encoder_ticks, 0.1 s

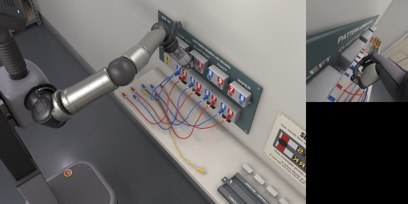R joints 122 26 48 73 89 79 -44, 634 -209 265, 36 12 -92, 4 -99 -12, 0, tips 13 32 91, 15 48 93, 5 38 53, -8 36 47. Torso joints 774. Base. Camera -61 -953 1269, 36 52 -77, 80 -60 -4
3436,2344,2591,2882,3062,2943,1551,0,13,32,91,15,48,93,5,38,53,-8,36,47,774,0,0,2048

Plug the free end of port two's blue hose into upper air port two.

3428,2378,2627,2862,3104,2912,1527,0,21,58,68,23,21,65,5,37,53,-8,36,47,774,0,0,2048
